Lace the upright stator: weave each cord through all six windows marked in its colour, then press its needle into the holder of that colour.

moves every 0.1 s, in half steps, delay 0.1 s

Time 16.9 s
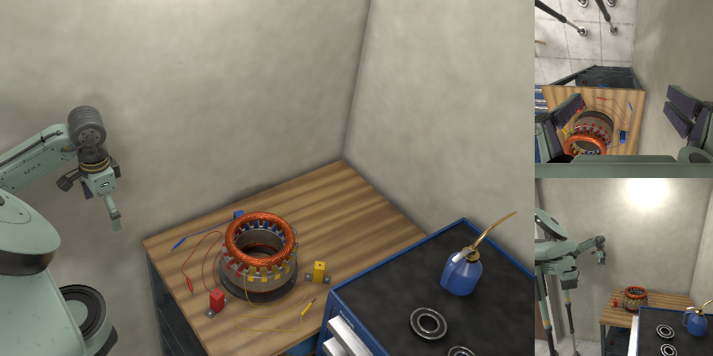C542 R419729466500600500442500581120e348711429

hold
B502497500
B505490501
B511481501
B516472502
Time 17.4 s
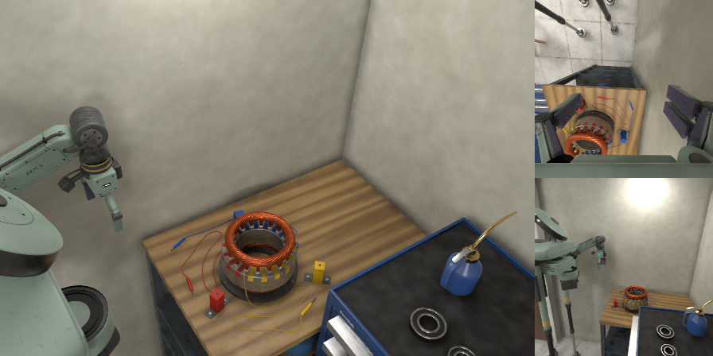C542 R422729465500600500442500581120e352711427

B518467502
B519465503
B518467502
B516472502
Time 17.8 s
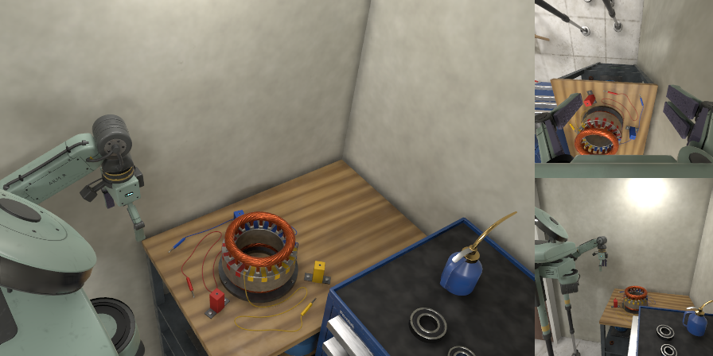C542 R435729459500600500441500581120e363711422

B511480501
B505490501
hold
hold
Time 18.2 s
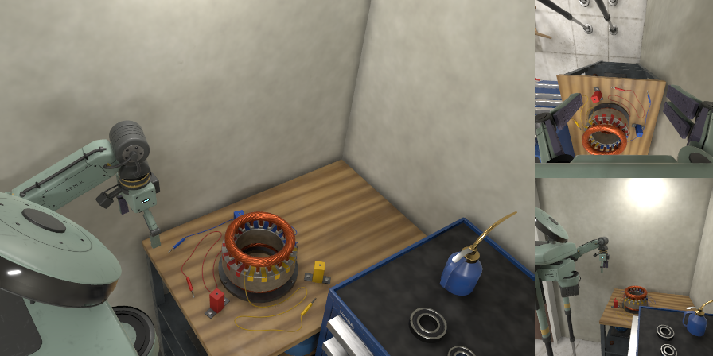C542 R442729455500600500441500581120e372710417

hold
hold
hold
R511526507500526500460e501504504
R522554518500556500460e501502504
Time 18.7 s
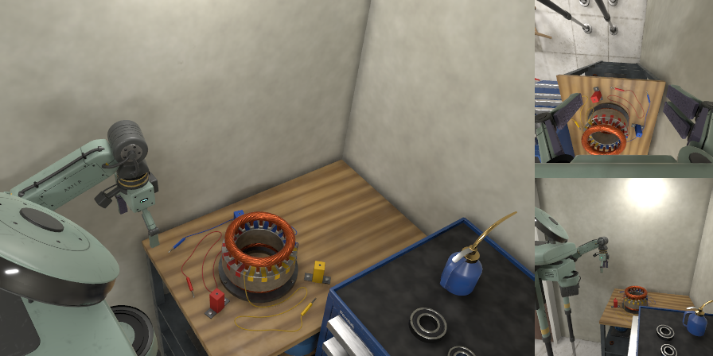C542 R442730456500600500442500582120e371711418

R534576526500582500460e504496505
R540584530500598500460e510494512
R541586531502606499460e513518531
R541586534502610499460e516528541
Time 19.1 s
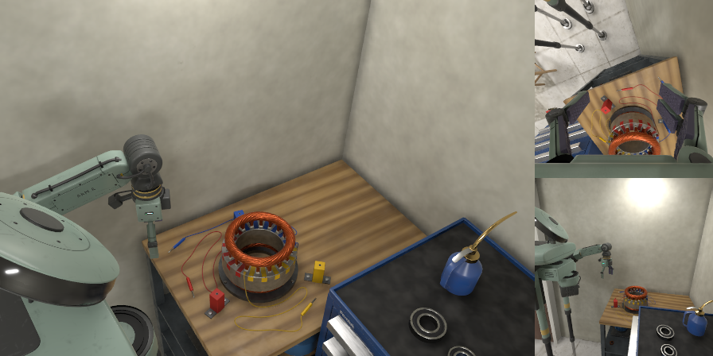C542 R449746461499600499500501600095e373712422

R542588533502612499460e517550553
R542592533502610499460e521540548
R542606533502604499460e520550546
R537614529502594499467e521562545
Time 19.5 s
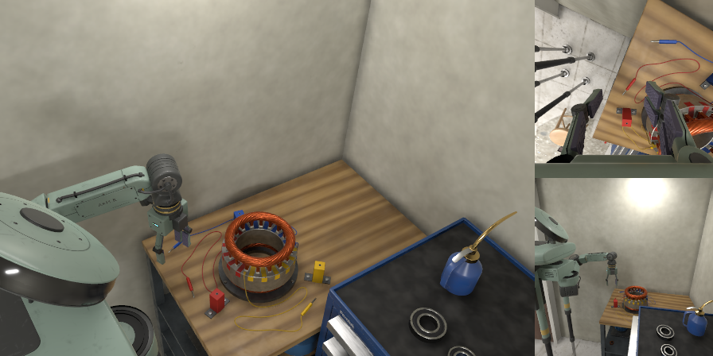C542 R458765468500600499572501570059e378721432

R529602520502566499500e512564534
R517584512502540499500e509550521
R507546505503516500500
hold
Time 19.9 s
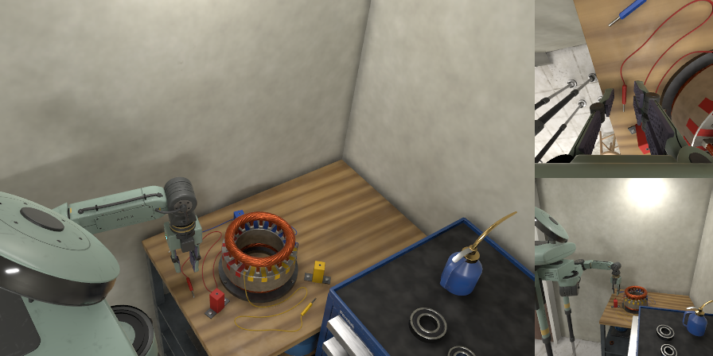C542 R462783472500600499593500536030e380730437

hold
R500500500
R500504500500500500494
R500524500499498498500
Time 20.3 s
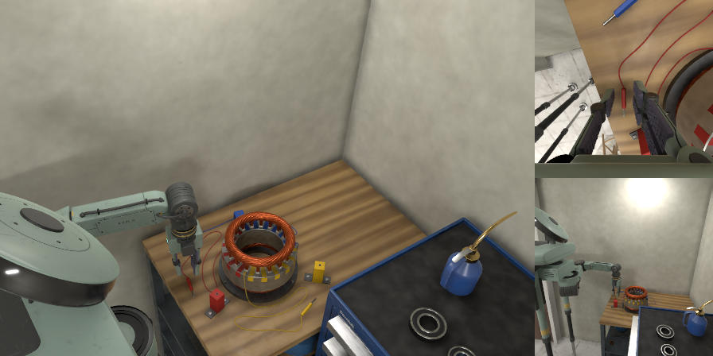C542 R463785472500600500594500534030e380731437

R500542500499496498500
R500540500
R500526500500498500476
R500512500
